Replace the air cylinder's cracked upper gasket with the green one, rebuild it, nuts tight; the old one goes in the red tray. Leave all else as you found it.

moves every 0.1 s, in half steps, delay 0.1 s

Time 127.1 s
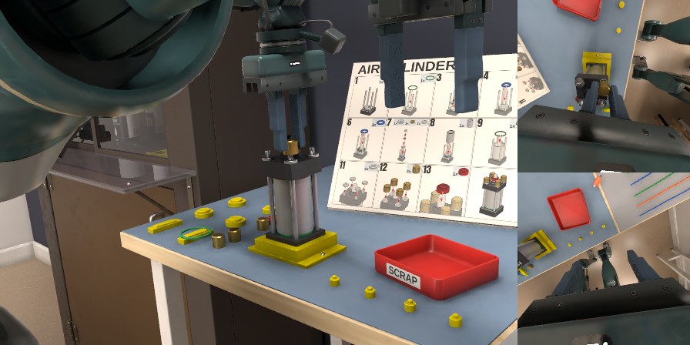C513 R539517381500600500548500412082e548462306 L508535437500600500416500446021e446469478

L496448509500534500500
L490462518499566502500
L485484524499594502500
L484498526500610500500
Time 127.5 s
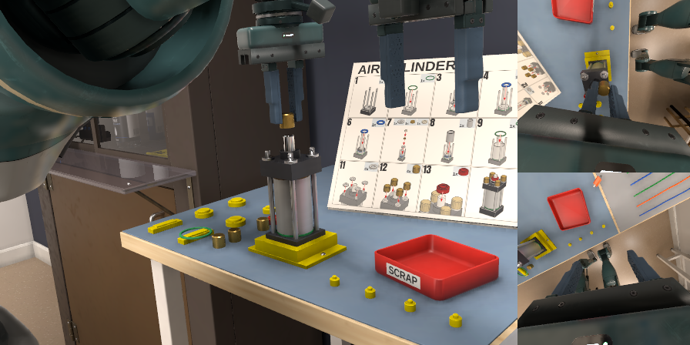C513 R539517381500600500548500412082e548462306 L507525439500600500405500469021e443466479

L484500526500612500500
L484500526502612501500
L484502526500612500500
L484502526500612500500
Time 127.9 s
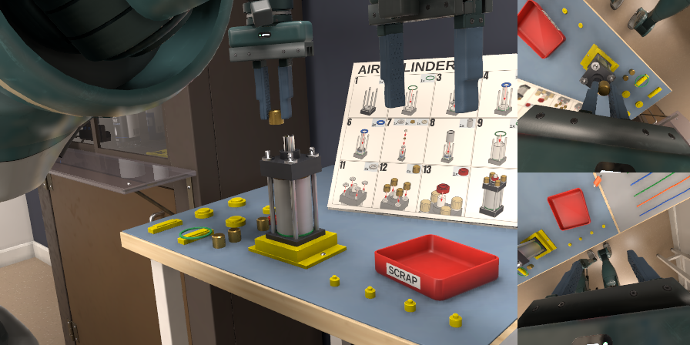C513 R539517381500600500548500412082e548462306 L504525444500600500411500545021e439469483

L484500528499612502500
L484498526499612502500
L484500526500612500500
L484500526500612500500
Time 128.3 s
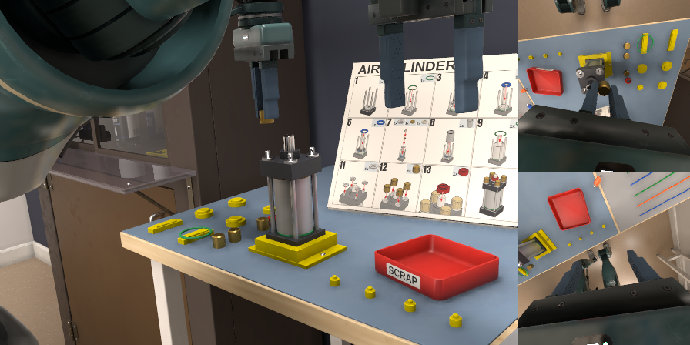C513 R539517381500600500548500412082e548462306 L501525450500600500470500596021e434473486

L484500526500612500500e478504510
L484500526500612500500
L484500526500610500500
L484504526499612502500
